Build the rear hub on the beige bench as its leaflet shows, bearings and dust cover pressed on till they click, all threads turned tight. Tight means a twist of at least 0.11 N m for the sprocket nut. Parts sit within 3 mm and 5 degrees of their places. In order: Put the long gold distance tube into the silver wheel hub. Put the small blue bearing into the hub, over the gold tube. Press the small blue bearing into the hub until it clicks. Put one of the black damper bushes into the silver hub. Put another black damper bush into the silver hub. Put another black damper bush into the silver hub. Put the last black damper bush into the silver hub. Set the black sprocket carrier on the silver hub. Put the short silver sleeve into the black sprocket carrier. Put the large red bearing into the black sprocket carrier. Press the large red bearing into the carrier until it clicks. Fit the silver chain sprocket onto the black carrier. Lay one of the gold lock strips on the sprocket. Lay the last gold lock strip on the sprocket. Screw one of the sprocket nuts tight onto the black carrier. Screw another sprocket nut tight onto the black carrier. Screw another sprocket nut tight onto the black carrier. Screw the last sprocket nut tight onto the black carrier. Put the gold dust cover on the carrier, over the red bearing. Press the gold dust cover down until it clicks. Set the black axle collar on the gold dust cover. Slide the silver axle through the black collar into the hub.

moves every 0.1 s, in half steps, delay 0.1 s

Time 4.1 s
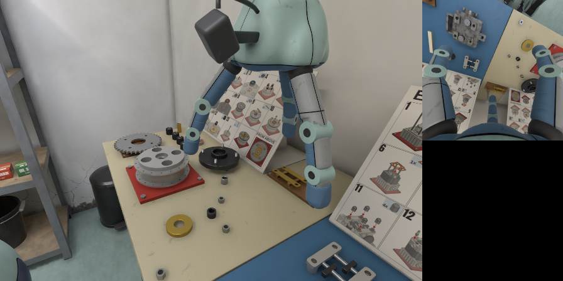C525 R515529308501600500463500593142t500418647i571541647m429541647e437429298

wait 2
B501501501
B503502503
B505503504
B506504505
B507505505
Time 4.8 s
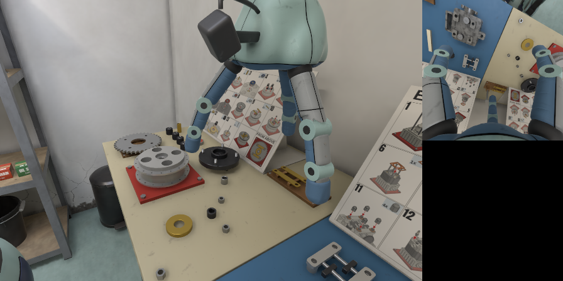C525 R516529310501600500462500592142t500418647i571541647m429541647e438429300

B507505506
B508505507
B508506507
B508506507
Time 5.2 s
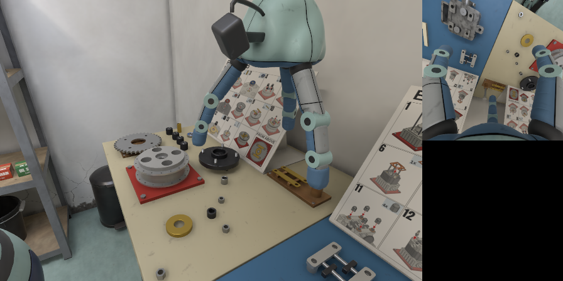C525 R518529315501600500460500592142t500418647i571541647m429541647e440429304

B508506507
B508505507
B507504506
B506504505
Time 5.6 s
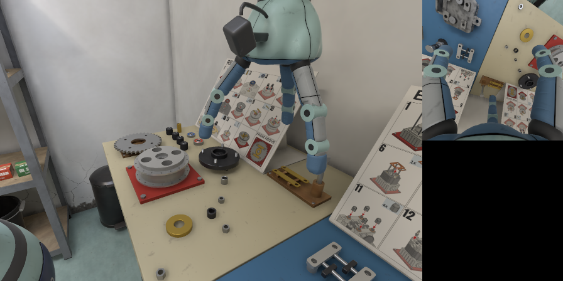C525 R520529321501600500458500591142t500418647i571541647m429541647e442429308

B504503504
B503502503
B502502502
hold
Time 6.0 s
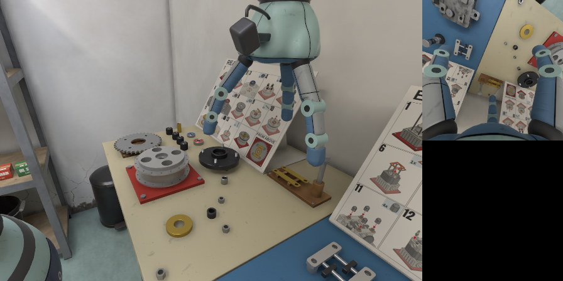C525 R520529324501600500457500590142t500418647i571541647m429541647e443429310

hold
hold
hold
hold
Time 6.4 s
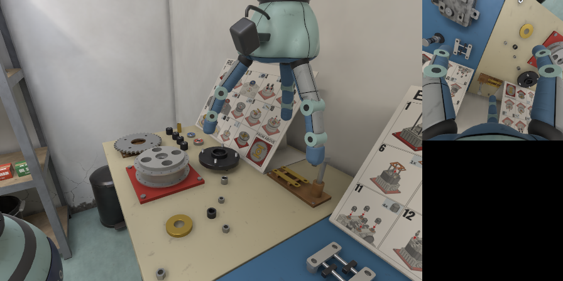C525 R521529324501600500457500590142t500418647i571541647m429541647e443429310

hold
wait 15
B500501501
B500506504
B501513510
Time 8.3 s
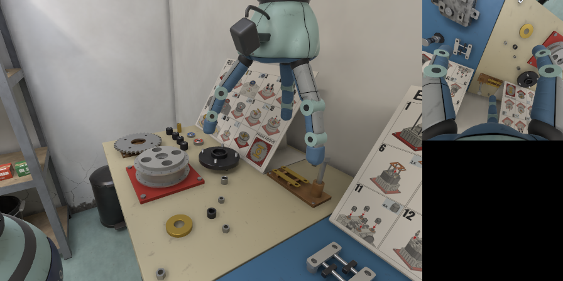C525 R520529325501600500457500590142t500418647i571541647m429541647e443429311

B502521517
B502527521
B502530524
B501531524
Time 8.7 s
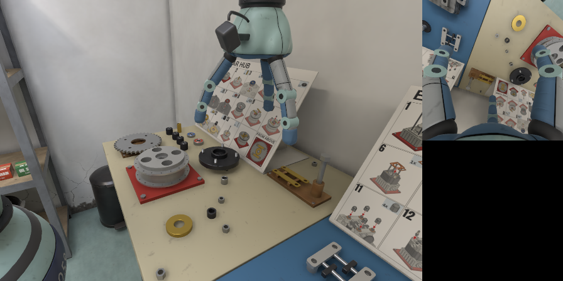C525 R515529342501600500451500587142t500418647i571541647m429541647e438429322

B501529523
B501525520
B501517514
B501510508
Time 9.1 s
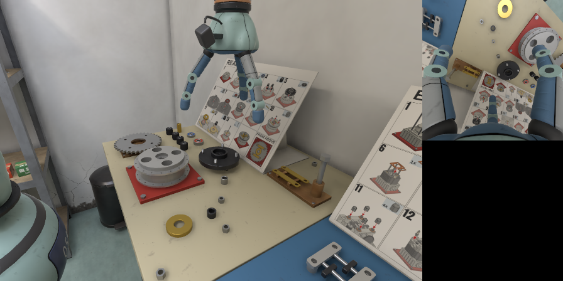C525 R508529358501600500446501584142t500418647i571541647m429541647e433429333

B504504503
B515504500
B529507500
B540510500
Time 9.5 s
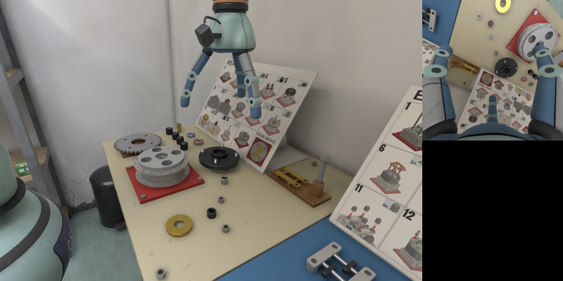C525 R511528362501600501446500584142t500418647i571541647m429541647e436429339

B540511500
B530508500
B514504500
hold
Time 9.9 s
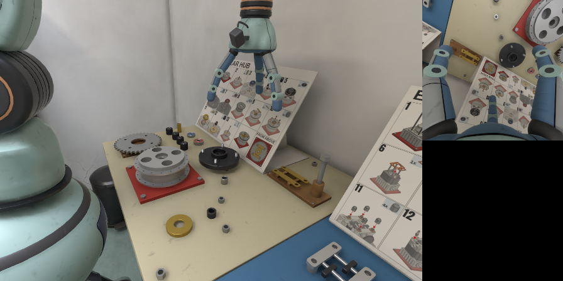C525 R521529374500600500446500584142t500418647i571541647m429541647e446429349

hold
hold
hold
hold
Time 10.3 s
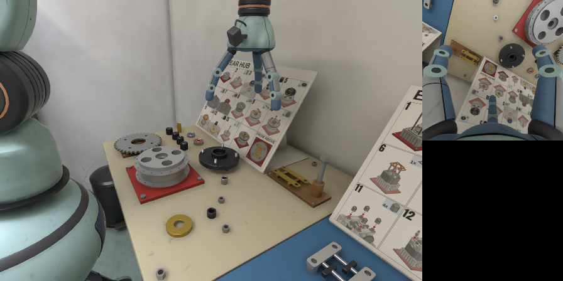C525 R520529373501600500446500584142t500418647i571541647m429541647e445429348

hold
hold
R500504500
R500514500e500512500
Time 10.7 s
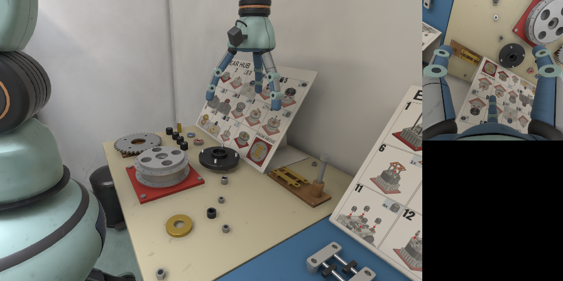C525 R520529373501600500446500584142t500418647i571541647m429541647e446429348

R498526499e497530500
R497538497e497546500
R498544499500500500500e499550502
R500552500e503548503
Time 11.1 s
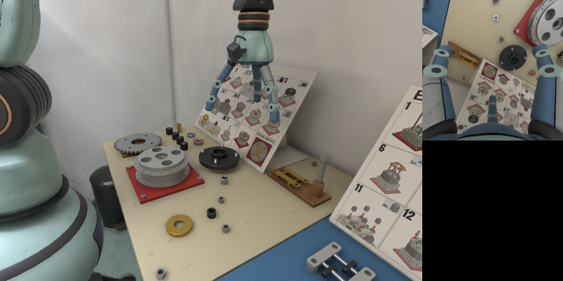C525 R520537372500600500446500584142t500418647i571541647m429541647e445438349

R502548501e502542501
R502540501e500540500
R500536500e497540500
R500538500e497542500
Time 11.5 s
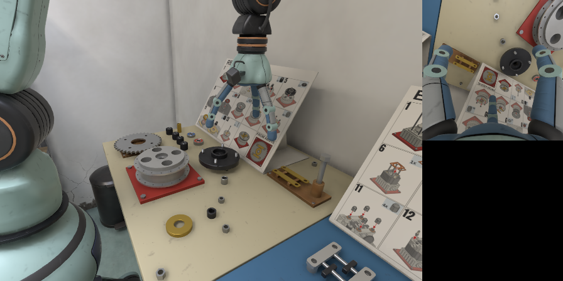C525 R520547372500600500446500584142t500418647i571541647m429541647e446447349

R502542501e500542500
R502542501e502540501
R502540501e502540501
R500540500e499540502
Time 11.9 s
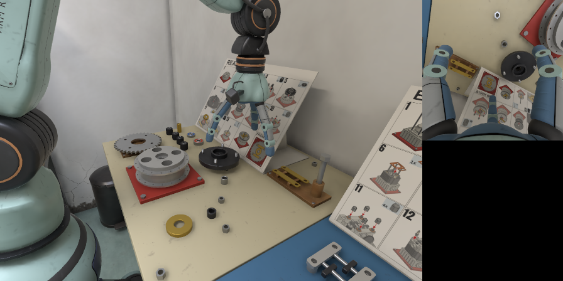C525 R520556373500600500446500584142t500418647i571541647m429541647e446456349

R500540500e499540502
R500542500e500540503
R502538501e499540502
R500528500e494538500
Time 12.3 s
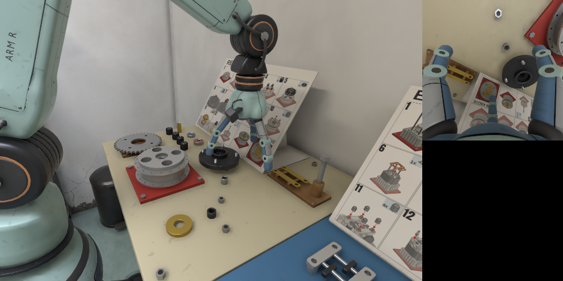C525 R520565373500600500446500584142t500418647i571541647m429541647e446465349

R500512500e493522499
hold
hold
R500502500500500500500
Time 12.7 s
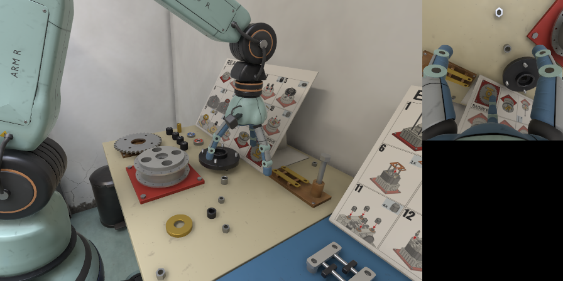C525 R520566373500600500446500584142t500418647i571541647m429541647e445468349

hold
hold
R500494500
R500482500
R500468500
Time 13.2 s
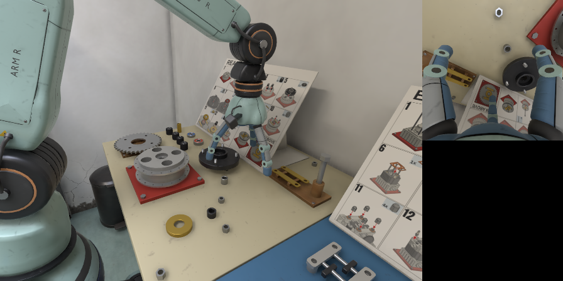C525 R520565373500600500446500584142t500418647i571541647m429541647e444467349

R500460500
R500462500
R500474500
R500486500
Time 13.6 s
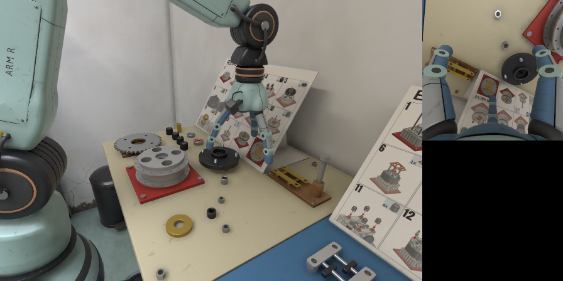C525 R520557373501600500446500584142t500418647i571541647m429541647e442466348

hold
hold
R500500500
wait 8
Rt500501500i499500500m501500500
R495502509t500512500i490494500m510494500
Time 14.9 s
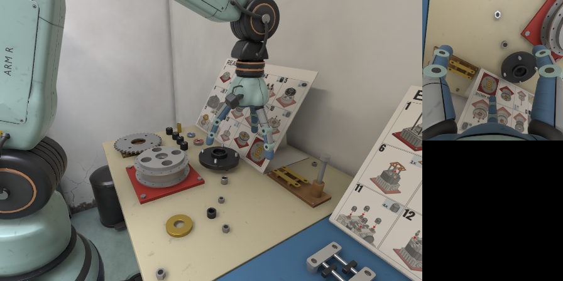C525 R520556373501600500446500584142t500418647i571541647m429541647e441466348

R487504521
R474508539500502500500t500510499i491495499m509495499
R464510556500504500500t500507499i491495499m509495499
R457512568500508500500t500506500i490495500m510495500
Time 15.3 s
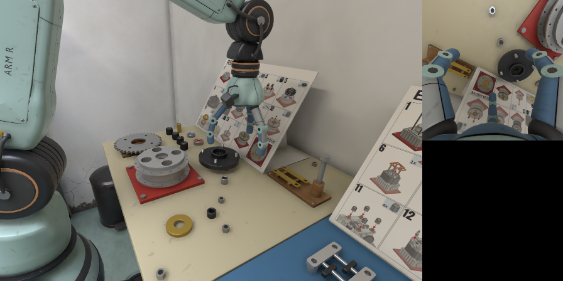C525 R516557379501600500447501585121t500431647i559534647m441534647e440466348

R452514577500510500500t500506500i490494500m510494500
R450514579502512501500t500506500i489494500m511494500
R450514579502512501500t500507500i490494500m510494500
R449514577502512501500t500508500i490494500m510494500
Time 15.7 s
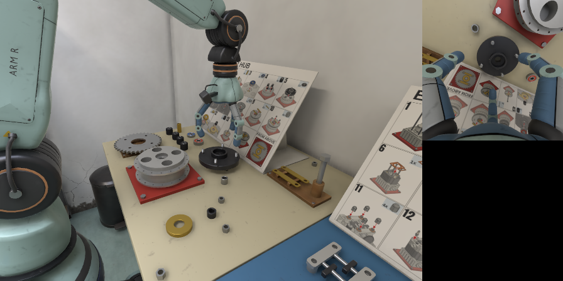C525 R506560395501600500454501589097t500439646i547527647m453527647e439466350

R449516577502514501500t500508500i490494496m510494496
R450516579502514501500t500509500i490494492m510494492
R450514581502514501500t500509500i488493487m512493487
R449514580502514501500t500511497i490494490m510494490
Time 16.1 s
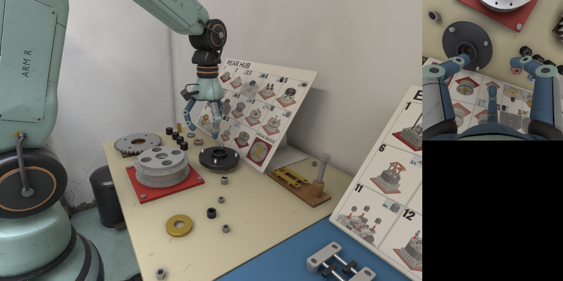C525 R495563412501600499463501593069t500450646i534519641m466519641e441467355

R450514579503514500500t500512492i490494494m510494494
R452516577503512500500t500512489i491495498m509495498
R450514579502512501500t500512489i495497499m505497499
R449514580502512501500t500510494i496498500m504498500
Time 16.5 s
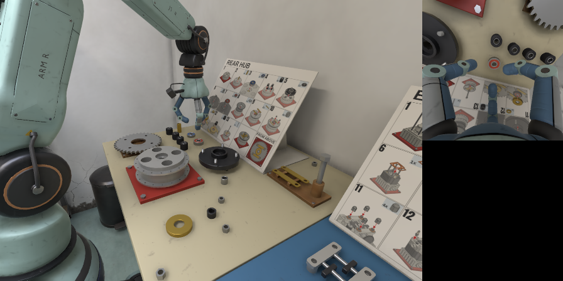C525 R484566429501600500472500596041t500465637i522512633m478513633e443470363

R450516579502512501500t500507497i498499500m502499500
R453514573502510501500t500506499
R458512564502508501500t500505500
R465510552t500495501i497498498m503498498
